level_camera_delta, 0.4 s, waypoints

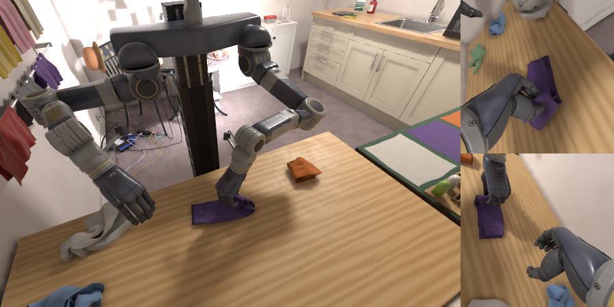R -258 492 335, 0 100 0, 86 0 -50, 50, tips 15 14 124, 21 79 125, 4 80 125, -13 80 122, -28 82 109. L -9 606 453, 23 96 13, 82 -26 51, 9, tips 16 -35 124, 21 -60 125, 4 -60 125, -13 -56 122, -28 -57 109. Base. Camera 1449, -2 67 74, 100 3 0

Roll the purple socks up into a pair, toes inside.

R500500500500500500501t500500500i500500500m500500500r500500500l500500500 L491500497515506476491t500491497i500505498m500501500r500500499l500500500 B500500500
